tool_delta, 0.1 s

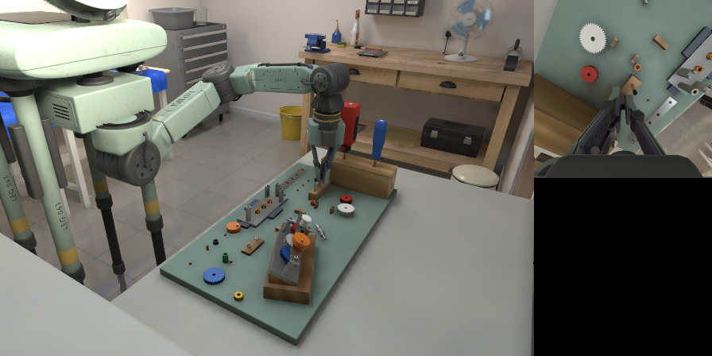R 145 456 873, 0 100 0, -100 0 -6, 5. Base. Camera 1384, 0 47 88, 100 -1 0

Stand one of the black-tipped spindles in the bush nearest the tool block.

R500500490500500500496
